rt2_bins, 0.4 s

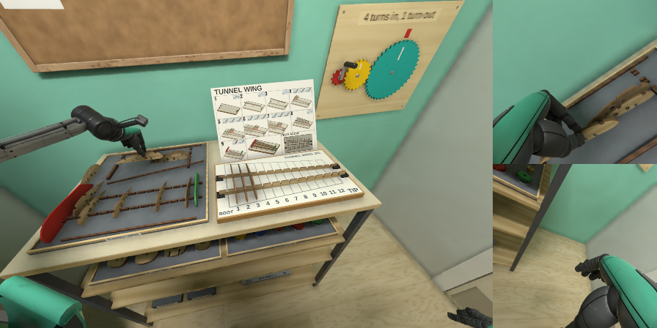R 301 -432 711, 0 0 -100, 100 0 0, 96, tips 15 -12 123, 21 106 124, 4 106 125, -13 107 122, -28 104 102. L 543 552 937, 9 5 -99, -87 -48 -10, 0, tips 15 -40 125, 16 -55 126, 6 -44 66, -10 -40 59, -21 -40 53. Base. Head 15 30. Camera 155 24 1280, 74 23 -63, 26 -96 -4

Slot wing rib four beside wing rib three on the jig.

0 128 128 128 128 128 128 0 128 128 128 128 128 128 128 128 128 128 128 128 128 128 128 127 87 166 126 128 92 254 128 128 128 128 128 128 128 128 128 127 127 127 128 128 128 128 128 128 128 128
